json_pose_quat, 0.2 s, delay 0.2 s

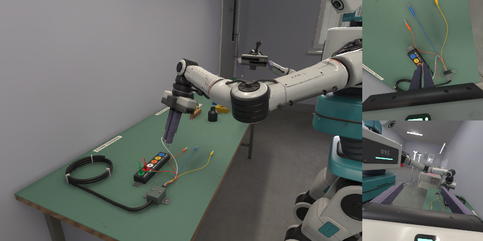R 412 -84 324, -34 94 -7, 94 34 7, 128. L 561 394 109, 16 28 -95, -96 25 -9, 7. Base. Camera 97 982 467, 53 -77 -36, -83 -56 -2
{"right": {"position": [0.412, -0.084, 0.324], "rotation": [0.544, -0.400, -0.612, -0.412], "gripper": 0.128}, "left": {"position": [0.561, 0.394, 0.109], "rotation": [0.151, -0.610, 0.775, 0.061], "gripper": 0.007}, "base": [0.000, 0.000, 0.000]}

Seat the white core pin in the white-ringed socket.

{"left": {"position": [0.579, 0.434, 0.098], "rotation": [0.258, -0.550, 0.779, 0.156], "gripper": 0.000}}
